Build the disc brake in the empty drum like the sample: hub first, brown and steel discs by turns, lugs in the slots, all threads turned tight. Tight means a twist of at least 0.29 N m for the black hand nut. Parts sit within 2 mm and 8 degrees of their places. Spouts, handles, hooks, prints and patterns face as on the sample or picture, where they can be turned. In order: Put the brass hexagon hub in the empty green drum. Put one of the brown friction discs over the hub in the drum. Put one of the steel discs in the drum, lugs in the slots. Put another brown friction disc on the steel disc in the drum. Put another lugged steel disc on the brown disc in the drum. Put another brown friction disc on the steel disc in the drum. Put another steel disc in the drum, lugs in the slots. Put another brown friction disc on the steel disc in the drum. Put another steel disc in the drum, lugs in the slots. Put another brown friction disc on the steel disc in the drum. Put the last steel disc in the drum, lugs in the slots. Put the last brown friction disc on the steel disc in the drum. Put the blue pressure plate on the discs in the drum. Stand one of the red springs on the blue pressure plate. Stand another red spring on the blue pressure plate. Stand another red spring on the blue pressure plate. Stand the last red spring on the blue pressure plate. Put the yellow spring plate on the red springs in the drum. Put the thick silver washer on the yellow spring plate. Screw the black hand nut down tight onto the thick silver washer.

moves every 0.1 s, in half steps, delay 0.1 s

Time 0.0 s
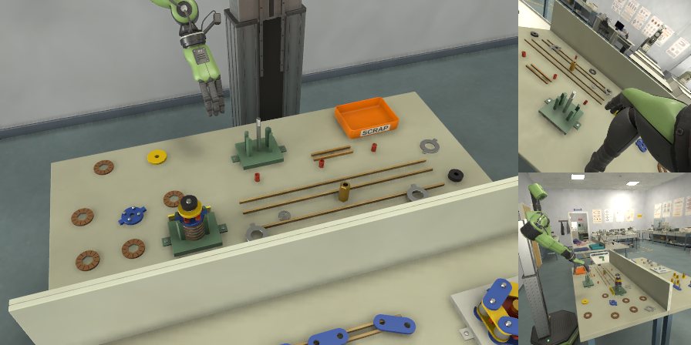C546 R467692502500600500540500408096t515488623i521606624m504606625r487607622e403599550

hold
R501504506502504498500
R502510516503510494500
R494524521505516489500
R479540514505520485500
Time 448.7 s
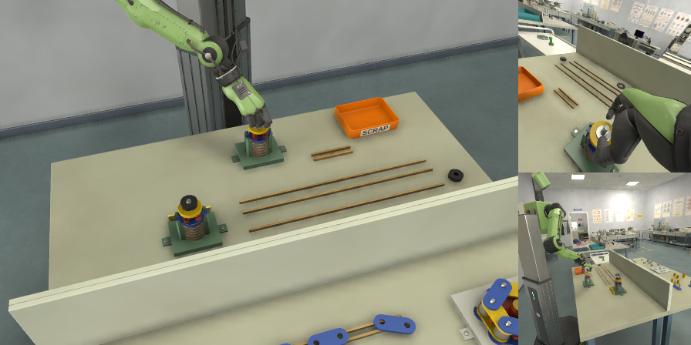C546 R498705495520596517558502418022t516521607i517572608m506544573r490541564e413622527

R535450442485488508500
R550484421475494509500
R560504414473498509500
R566514413475502511500
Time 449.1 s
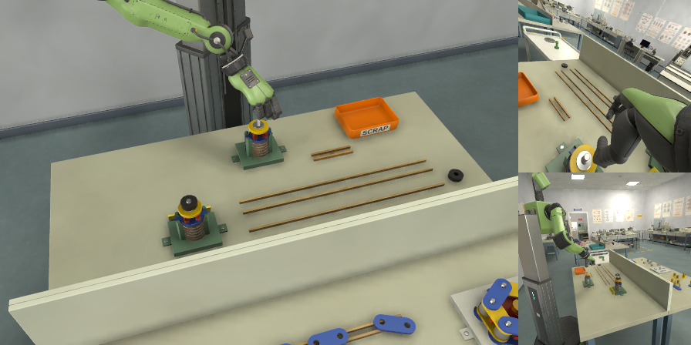C546 R503694484515598509564498424022t516521607i517572608m506544574r490540566e414618513

R574514416477504510500
R583510422481502512500
R591504427485500512500
R598496436489498511500
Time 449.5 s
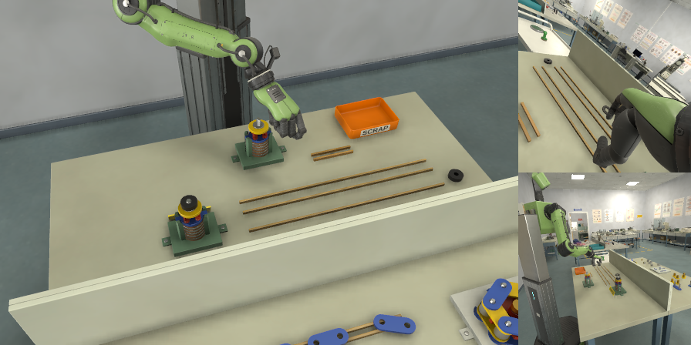C546 R517696467507599493564490424022t516521607i517572608m506544574r490540566e430635514

R603488448493496511500
R605480460495494509500
R605474468497490508500
R604470476499488508500
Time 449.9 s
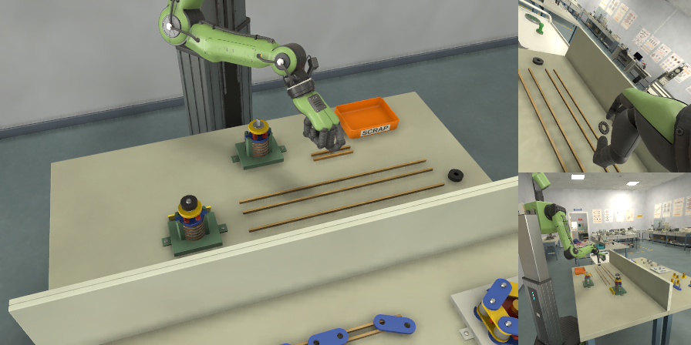C546 R538695455500599487566491426022t516521607i517572608m506544574r490540566e455647513

R605464484501486506500
R606458492500484504500
R602454498500482504500
R601448502500482504500
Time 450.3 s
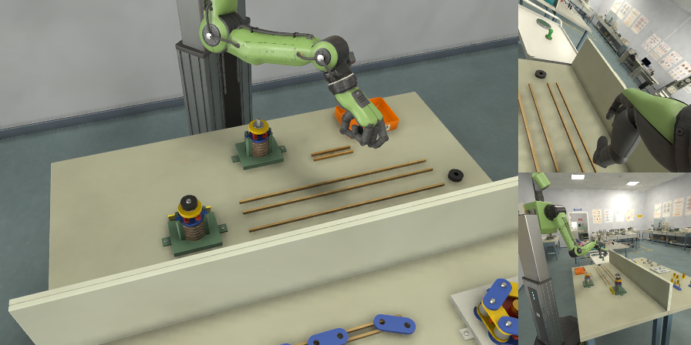C546 R559688452496599487574494433022t516521607i517572608m506544574r490540566e479649510

R597444507502480504500
R592444511500480504500
R584444514500480504500
R568452513500484502500
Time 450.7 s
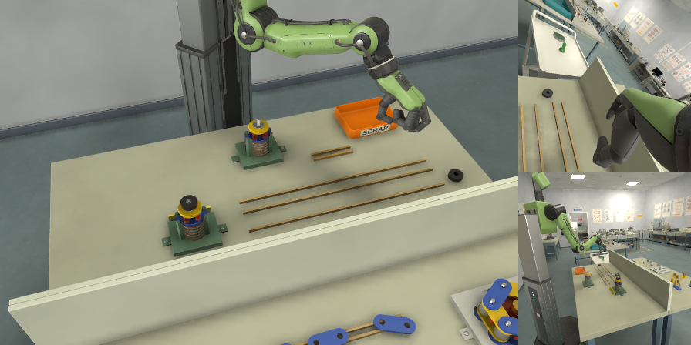C546 R579677453495599487582497443022t516521607i517572608m506544574r490540566e500646508

R547462511500488500500
R527478507500492500500
hold
hold
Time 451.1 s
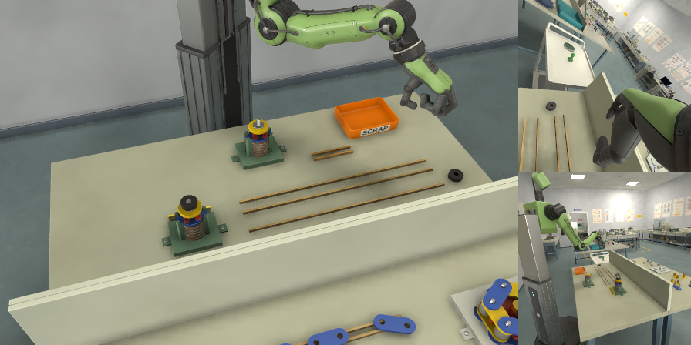C546 R590669455495599487587498451022t516521607i517572608m506544574r490540566e511642508

hold
R500500500
Rt501500501i500501502m500500501
Rt501495508i500508510m500501512
Rt503484516i501520516m499509532
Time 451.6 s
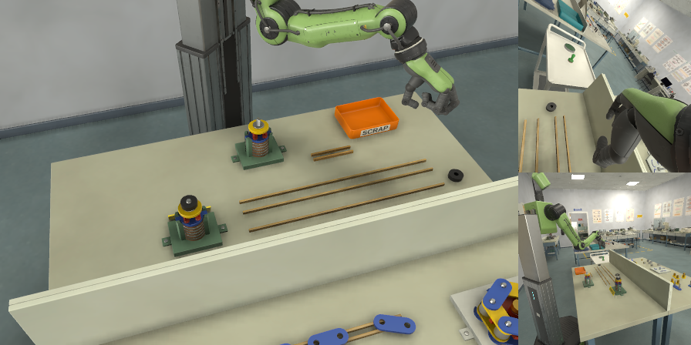C546 R590669455495599487588498452022t517521607i517573610m506544575r490540566e511642508

Rt500473515i504526513m499538546
Rt500473507i506523505m501559536
Rt497484501i506512500m501546517
Rt498493499i503505499m501527502
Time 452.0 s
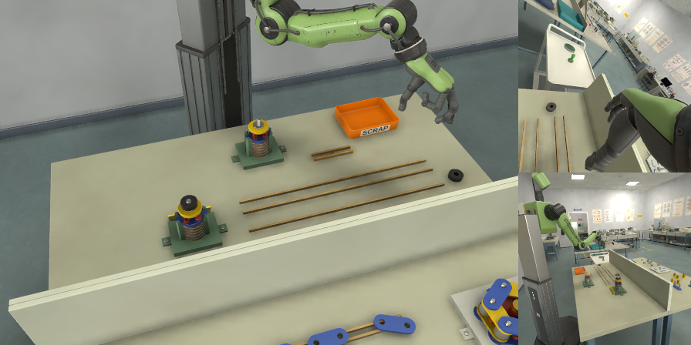C546 R590669455495599487588498452089t518492624i521604625m506589625r490540566e511642508

Rt498497500m500511500
hold
hold
hold
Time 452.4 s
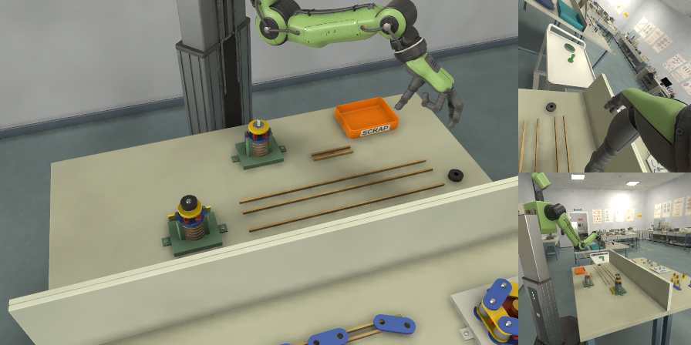C546 R590669455495599487588498452096t515488623i523606624m506606625r490540566e511642508

R500502500
R500510500e500510500
R500522500e500522500
R500532500e500534500
R500542500e500540500
